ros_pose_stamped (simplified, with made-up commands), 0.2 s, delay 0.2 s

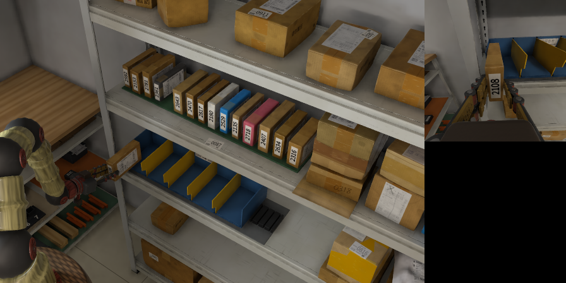R 650 348 79, 94 1 -34, 2 -100 0, 35. Base. Camera -233 -797 1483, 61 43 -67, 58 -81 0
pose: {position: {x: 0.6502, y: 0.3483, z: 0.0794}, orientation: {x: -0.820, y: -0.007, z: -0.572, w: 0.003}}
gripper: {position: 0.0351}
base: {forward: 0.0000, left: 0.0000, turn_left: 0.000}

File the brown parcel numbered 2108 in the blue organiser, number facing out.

pose: {position: {x: 0.7074, y: 0.3557, z: 0.0728}, orientation: {x: -0.818, y: -0.008, z: -0.575, w: 0.004}}
gripper: {position: 0.0000}
base: {forward: -0.0001, left: 0.0000, turn_left: 0.000}
